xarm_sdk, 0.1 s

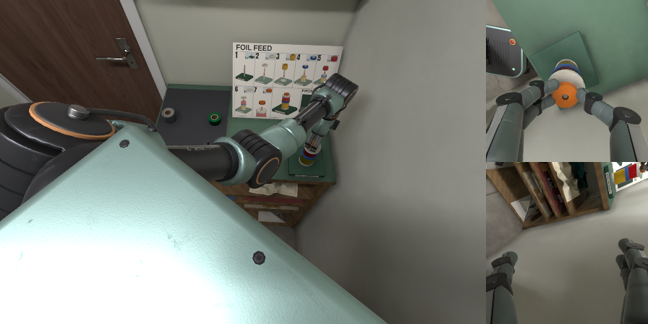R 165 -185 27, 77 36 -52, 57 -2 82, 126, tips 0 -75 146, 12 74 147, -12 74 147. L 607 131 149, -1 0 -100, 99 12 -1, 22, tips 0 20 145, 12 -17 146, -12 -22 146. Base. Head 39 61. Camera 102 42 822, 37 30 -88, 63 -78 0
right.set_servo_cartesian([164.9, -184.6, 27.5, 122.4, -12.8, 106.9])
right.set_gripper_position(850)
right.move_thumb(0.0, -74.9, 145.6)
right.move_index(11.5, 73.6, 146.7)
right.move_middle(-11.5, 73.6, 146.7)
left.set_servo_cartesian([607.1, 130.6, 148.8, -179.6, -0.1, 97.0])
left.set_gripper_position(149)
left.move_thumb(0.0, 19.7, 145.2)
left.move_index(11.5, -17.4, 146.3)
left.move_middle(-11.5, -21.5, 146.2)
base.move(0.0, 0.0, 0.0)
head.move(39.0, 61.3)

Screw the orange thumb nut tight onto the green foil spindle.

right.set_servo_cartesian([164.9, -185.1, 27.4, 122.3, -12.8, 106.9])
left.set_servo_cartesian([607.7, 126.4, 148.8, -180.2, 0.1, 98.0])
left.set_gripper_position(57)
left.move_thumb(0.0, 18.7, 145.2)
left.move_index(11.5, -16.4, 146.3)
left.move_middle(-11.5, -20.5, 146.2)
base.move(-0.1, -0.2, 0.0)
